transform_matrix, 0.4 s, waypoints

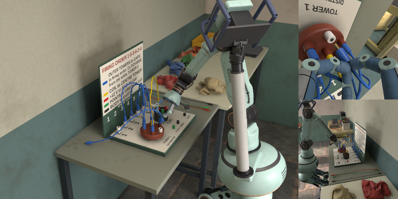R 358 72 157, 26 66 -71, 15 70 70, 2, tips 0 -5 129, 10 5 134, -10 2 134. Base. Camera -289 1432 1048, 41 -78 -47, -88 -47 0
matrix: -0.953 0.151 0.263 0.358 0.291 0.697 0.656 0.072 -0.084 0.701 -0.708 0.157; gripper: 0.002; thumb: 0.000 -0.005 0.129; index: 0.010 0.005 0.134; middle: -0.010 0.002 0.134
base: 0.000 0.000 0.000

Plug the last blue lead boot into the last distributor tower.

matrix: -0.952 0.151 0.265 0.365 0.293 0.698 0.653 0.072 -0.086 0.699 -0.709 0.146; gripper: 0.000; thumb: 0.000 0.001 0.126; index: -0.006 -0.003 0.121; middle: 0.008 -0.004 0.120
